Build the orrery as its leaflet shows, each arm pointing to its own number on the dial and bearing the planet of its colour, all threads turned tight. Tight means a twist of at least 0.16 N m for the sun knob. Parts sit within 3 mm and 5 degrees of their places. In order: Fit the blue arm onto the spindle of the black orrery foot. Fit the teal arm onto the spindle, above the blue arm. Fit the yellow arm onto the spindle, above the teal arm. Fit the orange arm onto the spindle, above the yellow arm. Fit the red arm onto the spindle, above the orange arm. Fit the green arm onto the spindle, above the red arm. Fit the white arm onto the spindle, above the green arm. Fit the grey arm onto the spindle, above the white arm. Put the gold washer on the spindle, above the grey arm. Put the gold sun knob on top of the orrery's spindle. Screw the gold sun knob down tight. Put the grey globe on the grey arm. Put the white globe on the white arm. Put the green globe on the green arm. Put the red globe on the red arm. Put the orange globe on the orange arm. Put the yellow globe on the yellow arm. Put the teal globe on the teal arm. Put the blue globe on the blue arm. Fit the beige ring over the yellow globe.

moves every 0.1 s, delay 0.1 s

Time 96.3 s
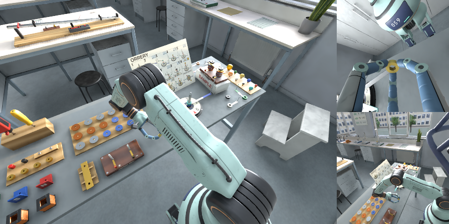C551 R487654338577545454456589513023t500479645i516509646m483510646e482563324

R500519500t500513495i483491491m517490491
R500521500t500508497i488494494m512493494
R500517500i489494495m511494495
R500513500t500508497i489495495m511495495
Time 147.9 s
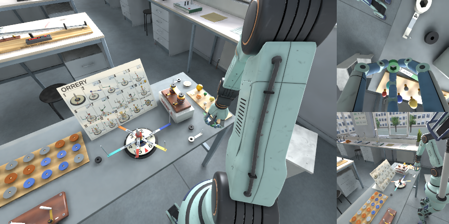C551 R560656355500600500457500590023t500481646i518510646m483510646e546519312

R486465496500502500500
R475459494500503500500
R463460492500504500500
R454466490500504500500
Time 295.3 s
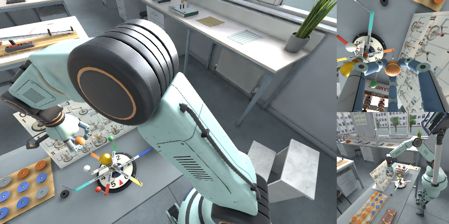C551 R412624312500600501466499594029t500477647i519511646m480512646e487524285

R499508498
R498509499
R499507500m504499499
R500505500
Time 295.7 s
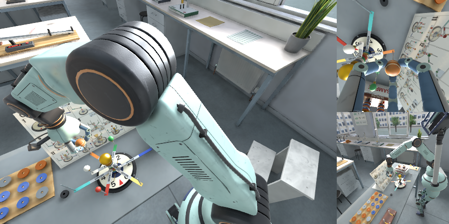C551 R412627311500600501466499594029t500477647i519511646m480512646e486525286

R500504500
R500504500
R500504500
hold
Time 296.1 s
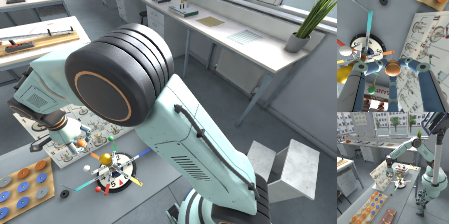C551 R412628311500600501466499594029t500477647i520511647m480512647e486526286

R500501500
hold
hold
R500501500m504497499
R500503500501500499500i498498499m503498499
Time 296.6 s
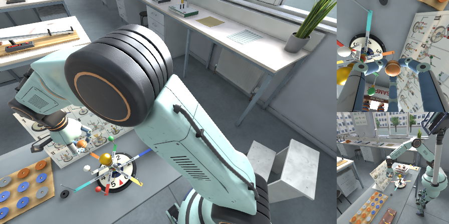C551 R412629311500600501466499594029t500477647i520511647m480512647e485526286

Rt500501500i499499500m501499500
Rt500499500i501501500m499501500
R500500500t500497500i503502500m497502500
Rt500495500i504503500m495503500
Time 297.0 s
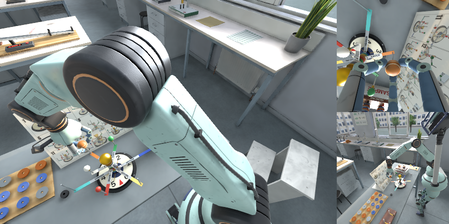C551 R412630311500600502466498594033t500476647i521512647m479513647e485526286

Rt500492500i506504500m493504500
Rt500494500m495502500
hold
hold
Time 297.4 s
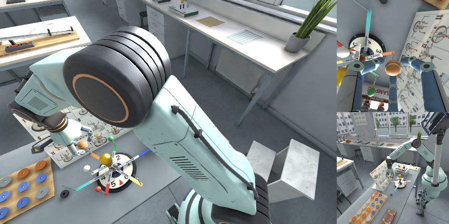C551 R412630311500600502466498594046t500469647i527515647m473516647e485526286

hold
R500498500
R500489500
R501480500t500502499i498499499m502499499
R506476502t500501500i499499500
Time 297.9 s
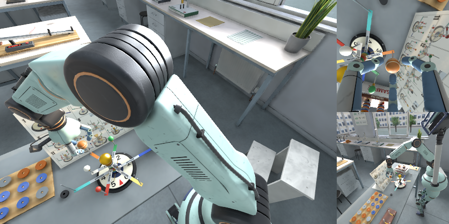C551 R412625311500600502466498594046t500469647i527516647m473516647e487525285

R514477506t500501500m501499500
R529481513500499500500
R542485518500498500500
R550490521499498499500
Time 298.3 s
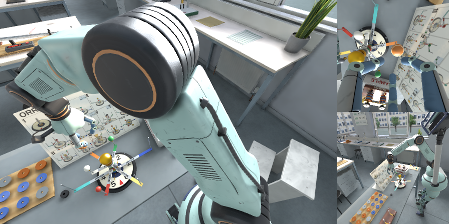C551 R421618315500600502465498594044t500470647i526515647m474515647e494520285

R552494522
R553497523
R554498523
R555500524
